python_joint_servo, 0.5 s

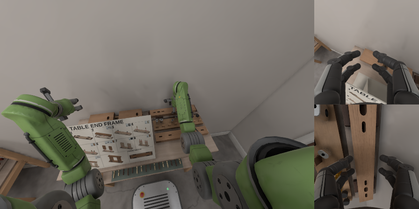R joints 5 14 36 64 134 129 129, 615 -237 930, 20 0 -98, 98 0 20, 63, tips 18 -39 146, 18 39 147, -18 39 147, -18 -40 146. L joints 20 -22 78 95 130 135 -136, 510 355 1178, 66 24 -71, 39 -92 6, 29, tips 18 22 147, 18 -22 147, -18 -22 147, -18 22 147. Torso joints 741. Base. Camera 110 -13 1585, 65 -11 -75, -17 -98 0
right.servo_j([0.080, 0.242, 0.634, 1.123, 2.342, 2.258, 2.256])
right.gripper.move(0.063)
right.move_thumb(0.018, -0.039, 0.146)
right.move_index(0.018, 0.039, 0.147)
right.move_middle(-0.018, 0.039, 0.147)
right.move_ring(-0.018, -0.040, 0.146)
left.servo_j([0.355, -0.376, 1.362, 1.650, 2.274, 2.348, -2.367])
left.gripper.move(0.029)
left.move_thumb(0.018, 0.022, 0.147)
left.move_index(0.018, -0.022, 0.147)
left.move_middle(-0.018, -0.022, 0.147)
left.move_ring(-0.018, 0.022, 0.147)
torso.move(0.741)
base.move(0.000, 0.000, 0.000)

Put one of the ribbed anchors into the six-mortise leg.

right.servo_j([-0.016, 0.148, 0.759, 1.142, 2.124, 2.401, 2.185])
right.gripper.move(0.041)
right.move_thumb(0.018, -0.028, 0.146)
right.move_index(0.018, 0.027, 0.147)
right.move_middle(-0.018, 0.027, 0.147)
right.move_ring(-0.018, -0.028, 0.146)
left.servo_j([0.357, -0.377, 1.362, 1.651, 2.275, 2.348, -2.368])
left.gripper.move(0.028)
left.move_ring(-0.018, 0.023, 0.147)
